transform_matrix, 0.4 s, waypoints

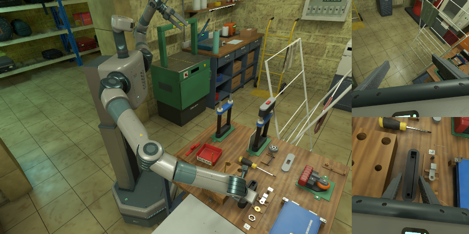R 766 -421 851, 28 50 -82, 88 -48 1, 50. L 301 528 1427, 74 14 -66, 46 -82 34, 128. Base. Camera 630 -1055 1709, -22 80 -56, 97 23 -7
right matrix: 0.389 0.878 0.279 0.766 0.724 -0.478 0.497 -0.421 0.570 0.008 -0.822 0.851; gripper: 0.050
left matrix: 0.495 0.462 0.736 0.301 0.555 -0.820 0.142 0.528 0.669 0.338 -0.662 1.427; gripper: 0.128
base: 0.000 0.000 0.000

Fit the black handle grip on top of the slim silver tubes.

right matrix: 0.389 0.878 0.279 0.765 0.724 -0.478 0.497 -0.420 0.570 0.008 -0.822 0.851; gripper: 0.000
left matrix: 0.496 0.463 0.735 0.301 0.555 -0.819 0.141 0.527 0.667 0.338 -0.663 1.427
